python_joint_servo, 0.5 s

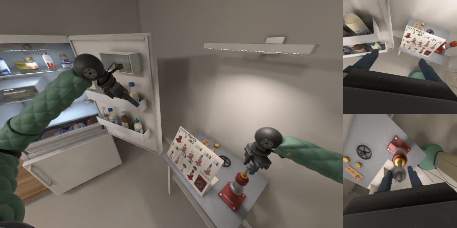R joints 55 66 -63 131 -104 94 143, 562 -303 1140, 0 0 -100, -99 -15 0, 42. L joints 49 64 -19 134 -99 93 20, 618 321 1437, 52 -28 -81, -56 -82 -8, 110. Torso joints 904. Base. Camera 149 18 1684, 83 16 -54, 19 -98 0
right.servo_j([0.955, 1.156, -1.105, 2.293, -1.823, 1.639, 2.490])
right.gripper.move(0.042)
left.servo_j([0.853, 1.113, -0.331, 2.341, -1.731, 1.632, 0.353])
left.gripper.move(0.110)
torso.move(0.904)
base.move(0.000, 0.000, 0.000)

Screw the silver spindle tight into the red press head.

right.servo_j([0.998, 1.169, -1.158, 2.296, -1.818, 1.609, 1.398])
left.servo_j([0.851, 1.114, -0.331, 2.341, -1.732, 1.631, 0.352])
